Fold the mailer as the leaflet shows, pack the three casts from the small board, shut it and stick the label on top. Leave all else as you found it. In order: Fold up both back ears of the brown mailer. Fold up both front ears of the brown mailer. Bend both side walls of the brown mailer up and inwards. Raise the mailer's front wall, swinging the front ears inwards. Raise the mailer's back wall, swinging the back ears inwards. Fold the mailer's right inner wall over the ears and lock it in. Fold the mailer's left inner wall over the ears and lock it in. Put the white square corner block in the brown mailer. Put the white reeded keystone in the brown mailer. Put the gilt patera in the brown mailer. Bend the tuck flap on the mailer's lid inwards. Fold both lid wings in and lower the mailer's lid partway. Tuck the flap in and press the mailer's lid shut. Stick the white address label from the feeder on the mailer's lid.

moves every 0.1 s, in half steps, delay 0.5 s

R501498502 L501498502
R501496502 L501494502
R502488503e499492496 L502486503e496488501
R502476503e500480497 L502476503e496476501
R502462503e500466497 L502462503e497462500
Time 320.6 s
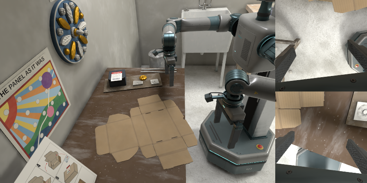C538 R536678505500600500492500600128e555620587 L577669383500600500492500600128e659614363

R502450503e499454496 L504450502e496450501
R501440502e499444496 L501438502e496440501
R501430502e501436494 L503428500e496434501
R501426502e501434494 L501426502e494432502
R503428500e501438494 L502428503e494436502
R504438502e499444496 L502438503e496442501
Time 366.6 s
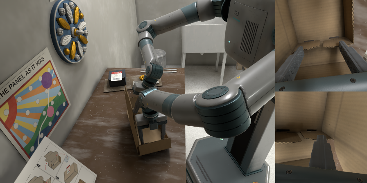C538 R480687445454588490414453481000e508605534 L502687393499600500598501521087e545581330

R506434505498508494540
R518420514488526484540
R520420520477550475500
R523438533470568465500
R522450541465576461500
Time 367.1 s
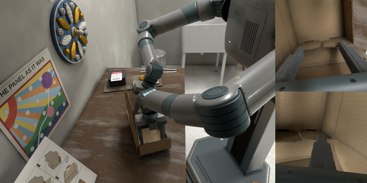C538 R480687445454588490414453481000e508605534 L502687393499600500598501521086e544581330

R512464555464578460500e530494577
R503476569464578460500
R493486579464578460500
R486494586464578460500
R483502590464578460500
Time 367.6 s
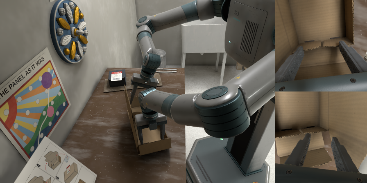C538 R483674448463592490407463504051e507600539 L501687393498600500598502521087e545581330

R482508592464578460500
R480518593464578460500
R481528590461578459500
R483546579457568460500
R486566564449556463500
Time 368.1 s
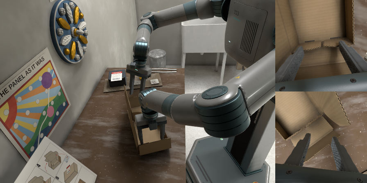C538 R483669462482597481419496558051e515599557 L501688393498600500598502521086e545581330

R492588537440534467500
R497604512430518474500
R504596468434508483500
R514576419447506491500e517596458
R521546392466504497500e497574451
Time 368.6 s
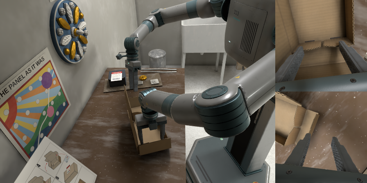C538 R479674480495592462463533587051e529601576 L501688393498600500598502521086e545581330

R524522389
R521504406
R519490423
R517480431
R516470437
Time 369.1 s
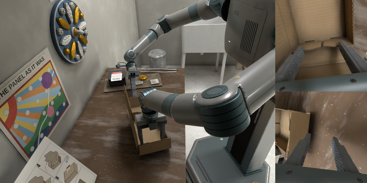C538 R479690482503572430484569570051e540616578 L501688393498600500598502521086e545581330

R517468434508498501500
R517468434518498502500
R517476438530500508500e436450465
R517486444540506515500
R514494451546510523500
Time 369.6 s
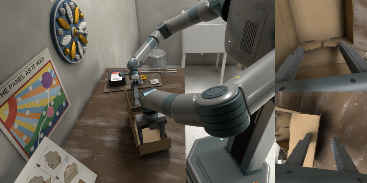C538 R483693463502563423486577562051e538621572 L501688393498600500598502521087e545581330

R510500456552512532500
R505506462557514538500
R497512465558516547500
R489520471557518560500
R479524478554518572500
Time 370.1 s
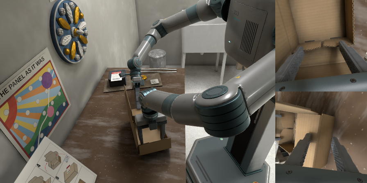C538 R486688451500573431484568572052e529615566 L501688393498600500598502521087e545581330

R470530489545516581500
R460528499534512582500e512576413
R448516513516510582500e526566454
R442504519502506572500e532552487
R453498521496504552500e528534505
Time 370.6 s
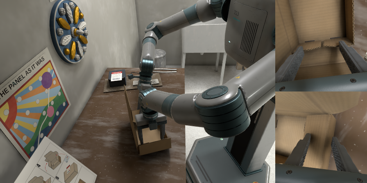C538 R487689443473589463478532592051e519616551 L501687393498600500598502521087e545581330

Re517520507
R487500509499500513500
hold
R496502505
R499502506503502500460
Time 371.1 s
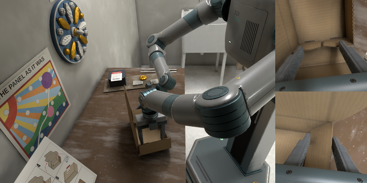C538 R480694442428567483478501597052e521629536 L501687393498600500598502521087e545581330

R499502506503502500460
R498502504502502499460
R494502509503502500483
hold
R497506502
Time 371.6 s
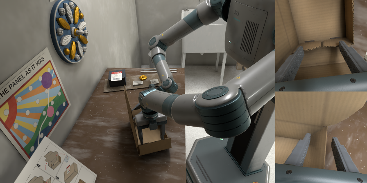C538 R476693444420557481477501597052e523632538 L502687393498600500598502521087e545581330

R498516501
R498524501
R498532501
R497538500
R499546498
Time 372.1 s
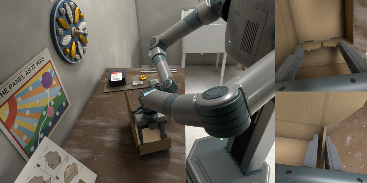C538 R476693444420557482478500598014e523632537 L502687393498600500598502521087e545581330

R498548497500498497500
R499544496500498500500
R499540496500498503500 L509514496
R499534496501500504500e509516489 L510488490
R499538496499498506500e509516489 L511460487
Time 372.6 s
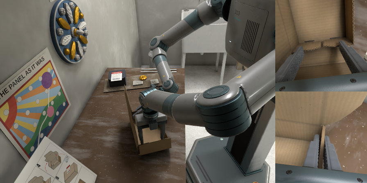C538 R476694445418555482479500598011e524633537 L502687393498600500598502521086e544581330

R498538497499498508500 L507434483
R498536497 L502434489
L500454493
hold
hold
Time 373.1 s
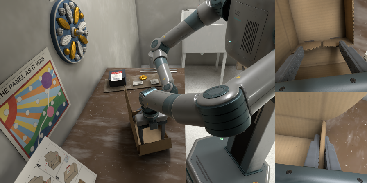C538 R476698445418554482479500598009e526636537 L502687393498600500598501521087e545581330

R496532498497500512500
R496532498
L500500500
hold
hold
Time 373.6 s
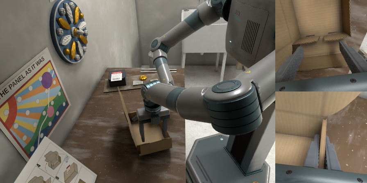C538 R476699444418555482478500598010e525635536 L503677391497600499598504522087e547575326

hold
L496502498
hold
L496502498
hold
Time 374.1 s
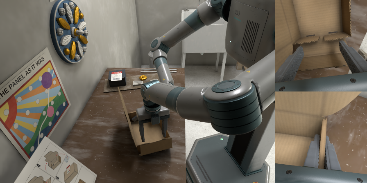C538 R476699444419555482478500598009e525635536 L503677391497600499598503522087e547575326

hold
hold
Le510534490
Le518562484
Le524584483
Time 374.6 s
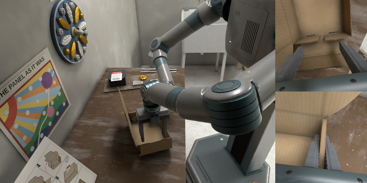C538 R476699444419555482478500598009e525635536 L503677391497600499598503522087e547575326

Le527588486
Le526588491
L499502498e527588496
Le527588500
L497502500500500500500e528590505
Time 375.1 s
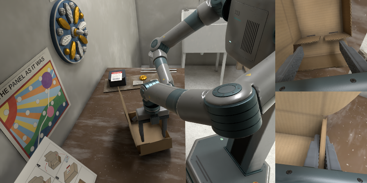C538 R476700444419555482478500598009e525635536 L503677391497600499598503522087e548579325

Le527588510
Le528588515
Le527586520
R496528498 L498490497506486501464e530572511
R496526498497500512500 L494468495515464504500e534548493
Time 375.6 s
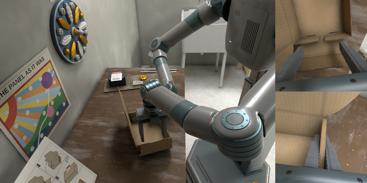C538 R476700444419555482478500598009e525635536 L503677391497600500598503521087e553596323

R498522497497500510500 L487450489525442507500e539524472
R499516498499500506500 L487442485530428508500
R499512498499500506500 L490448473533422508500
L497462455536420509500
L505476438536420509500
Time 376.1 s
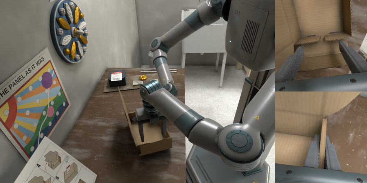C538 R476700444419556482478500598009e525635536 L503677391497600500597503523073e559613325

L510488424536422509500
L512496420536422509500
L512502417536422509500
L514512416534422510500
L514520414534422510500
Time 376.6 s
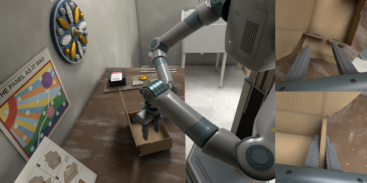C538 R476700444420557482478500597009e525635537 L501668387488598516577499564051e569617318

L517534414534422510500
L517544417534420510500
L517560427540430508500
L514576444550444508500
L510594466561464510500
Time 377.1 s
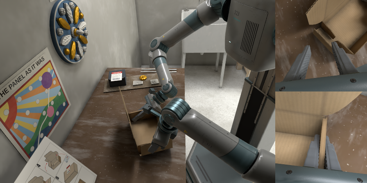C538 R476700444420557481477500597009e525634537 L503667371469591528534483593051e592621305

L505604487568480513500e581548521
L497600517566490514500e556580551
L486578559553494512500e526596570
L479552594536496509500e500594576
L478526607
